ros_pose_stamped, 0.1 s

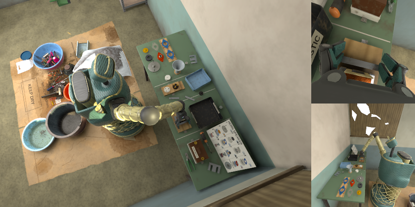R 563 -476 57, 2 -57 -82, -100 -4 1, 97. Base. Camera 267 -707 1648, 7 30 -95, 95 -32 -3
pose: {position: {x: 0.5634, y: -0.4760, z: 0.0570}, orientation: {x: 0.691, y: -0.659, z: 0.212, w: 0.208}}
gripper: {position: 0.0971}
base: {forward: 0.0000, left: 0.0000, turn_left: 0.000}

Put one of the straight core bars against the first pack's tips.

pose: {position: {x: 0.5638, y: -0.4701, z: 0.0503}, orientation: {x: 0.688, y: -0.662, z: 0.211, w: 0.209}}
gripper: {position: 0.0830}
